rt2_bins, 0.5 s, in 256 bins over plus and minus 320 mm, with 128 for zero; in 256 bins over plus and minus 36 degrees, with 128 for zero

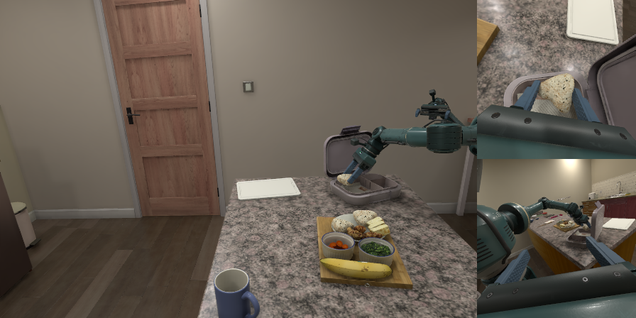R 383 -75 255, -27 96 -7, 96 27 1, 110. L 456 479 86, 40 43 -81, 74 -67 0, 63. Base. Camera -221 1544 597, 76 -57 -32, -62 -78 -7

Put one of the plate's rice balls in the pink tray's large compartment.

0 128 128 128 128 128 128 0 128 127 115 128 129 129 112 128 128 128
